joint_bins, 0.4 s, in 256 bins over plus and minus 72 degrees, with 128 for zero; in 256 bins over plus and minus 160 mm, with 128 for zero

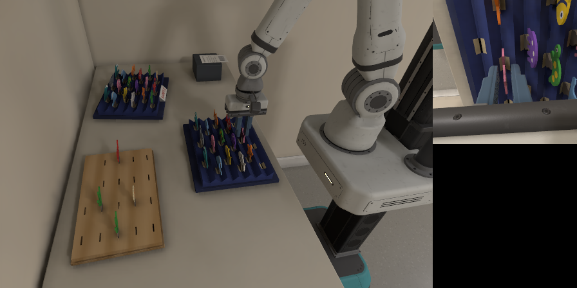R joints 14 14 141 -1 25 -102, 372 -76 68, 0 0 -100, 100 -1 0, 15. Torso joints 503. Base. Camera 621 550 590, -20 -73 -65, -97 22 6

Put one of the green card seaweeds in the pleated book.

125 118 121 128 145 130 36 128 128 128 128
